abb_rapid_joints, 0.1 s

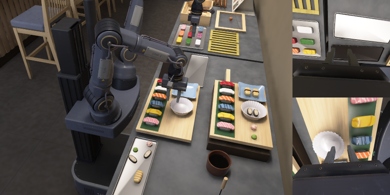R joints -48 21 -25 106 -11 64 121, 387 -87 952, 0 0 -100, -100 2 0, 36. L joints 38 12 18 76 -23 85 -20, 412 460 1031, 0 0 -100, -1 -100 0, 37. Torso joints 435. Base. Camera 477 -1025 1753, -17 74 -65, 97 25 2
T_ROB_R: MoveAbsJ [-48.3,20.9,-25.2,105.9,-10.8,63.5,120.6], vmax, fine, tool0;
T_ROB_R: g_MoveTo 35.7;
T_ROB_L: MoveAbsJ [37.6,12.3,18.3,76.3,-22.7,85.1,-19.7], vmax, fine, tool0;
T_ROB_L: g_MoveTo 36.6;
Set_torso [435.2];
Set_base [0.0,0.0,0.0];

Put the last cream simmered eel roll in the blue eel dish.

T_ROB_R: MoveAbsJ [-44.7,14.8,-27.9,109.8,-13.9,63.7,115.3], vmax, fine, tool0;
